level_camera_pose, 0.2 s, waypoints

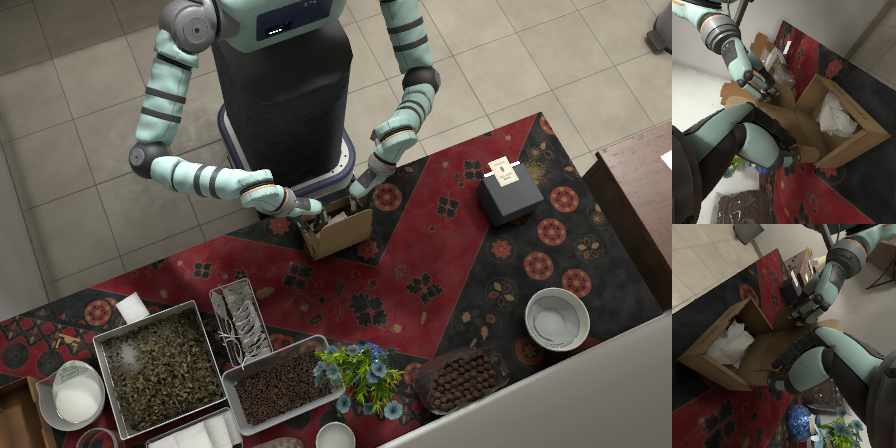R -2 1441 523, 14 94 -32, 98 -7 20, 7, tips 13 25 104, 18 45 106, 4 44 106. L 114 1442 574, 14 94 -31, 81 7 58, 7, tips 12 -24 104, 17 -44 106, 3 -44 105. Base. Camera 2318, 3 94 35, 100 -4 0
R500860381514594468598493520007t500500500i500500500m500500500 L528861394514594469581507558007t500500500i500500500m500500500 B500500500

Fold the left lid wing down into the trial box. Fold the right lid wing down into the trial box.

R499861382515592465597492521002t500506498i500498498m500500498 L528861394515592465582508557000t501493498i500503498
